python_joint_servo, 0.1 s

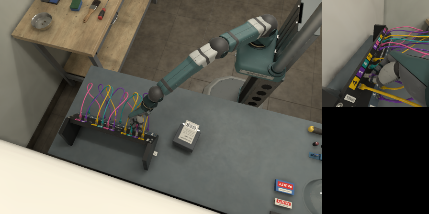R joints -52 71 37 29 68, 553 682 984, -20 64 -74, 97 4 -24, 1, tips 14 35 125, 16 57 127, 7 45 62. Torso joints 672. Base. Camera 279 937 2090, 16 -34 -93, -95 -31 -5
arm.servo_j([-0.901, 1.238, 0.651, 0.506, 1.181])
arm.gripper.move(0.001)
arm.move_thumb(0.014, 0.035, 0.125)
arm.move_index(0.016, 0.057, 0.127)
arm.move_middle(0.007, 0.045, 0.062)
torso.move(0.672)
base.move(0.000, 0.000, 0.000)

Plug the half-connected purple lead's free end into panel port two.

arm.servo_j([-0.909, 1.236, 0.665, 0.488, 1.204])
arm.gripper.move(0.000)
arm.move_thumb(0.016, 0.055, 0.118)
arm.move_index(0.019, 0.037, 0.119)
base.move(0.000, 0.000, -0.001)
